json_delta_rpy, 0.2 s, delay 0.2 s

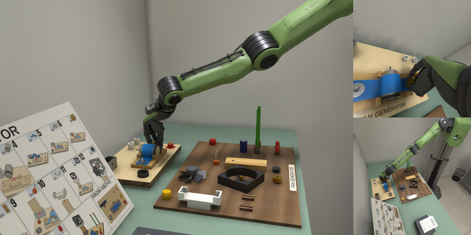R 381 -688 56, -11 2 -99, -21 -98 0, 7, tips 7 35 122, 25 61 125, 3 54 122, -10 43 56. Base. Camera 1095 57 428, -71 -65 -27, -67 75 -3

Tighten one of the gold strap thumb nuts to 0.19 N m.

{"arm": {"position": {"x": -1.8, "y": 2.0, "z": 1.3}, "rotation": {"roll": -1.0, "pitch": -2.4, "yaw": -4.8}, "grip": 0.00}}
